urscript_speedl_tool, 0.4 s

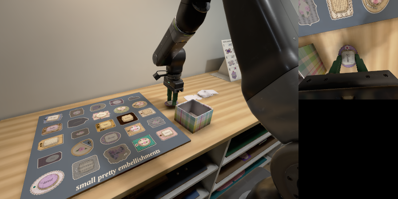R 111 369 637, 0 100 0, -39 0 92, 38. Base. Camera 403, -1 49 87, 100 1 0

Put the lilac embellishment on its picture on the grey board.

speedl(in_tool([0.117, -0.039, -0.039, 0.00, 0.00, -0.03]), a=5)
rq_move(173)
set_base([0.000, 0.000, 0.000])
